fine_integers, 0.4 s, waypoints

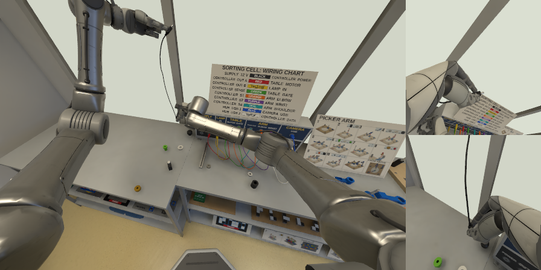R 781 123 1020, 8 50 -86, 99 7 13, 0, tips 17 41 134, 17 61 135, 7 47 72, -11 44 63. L 788 114 1434, -3 -96 -28, -98 -2 17, 0, tips 17 -39 134, 17 -61 135, 7 -48 68, -11 -46 60. Base. Camera 140 -2 1501, 72 -3 -70, -3 -100 0
78100,12263,101980,-18576,-20686,-6422,0,1697,4064,13352,1733,6113,13487,652,4746,7249,-1057,4424,6283,78769,11361,143358,14851,-12768,9283,0,1665,-3924,13448,1730,-6080,13515,738,-4846,6773,-1083,-4640,5969,0,0,0

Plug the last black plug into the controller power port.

77583,10190,103239,-17570,-24533,-5502,20,2063,7098,11925,2324,3226,11989,657,4857,6772,-1057,4524,6083,79024,11685,138852,16282,-10422,8387,0,1965,-5513,12935,1981,-4513,12876,734,-4839,6775,-1085,-4632,5967,0,8,-1
